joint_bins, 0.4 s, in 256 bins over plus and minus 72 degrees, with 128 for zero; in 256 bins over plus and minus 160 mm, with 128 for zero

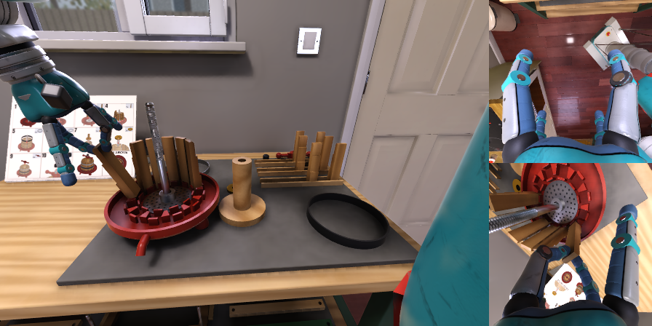R joints 107 19 -109 60 107 -83 8, 554 -112 186, 7 -36 -93, 68 70 -22, 5, tips 0 -9 122, 85 0 117, 0 9 123, -76 0 122. L joints 91 71 -51 103 -69 113 -32, 411 290 403, 0 0 -100, 0 -100 0, 126, tips 0 73 123, 73 0 123, 0 -73 123, -73 0 123. Torso joints 431. Base. Head -46 24. Camera 141 -66 298, 63 -66 -41, -72 -70 0

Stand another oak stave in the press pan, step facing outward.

126 144 133 144 128 140 128 0 128 128 128 128 128 128 128 128 128 128 128 128 128 128 128 128 128 128 128 255 128 128 128 128 128 128 128 128 128 128 128 128 128 128 128 128 128 128
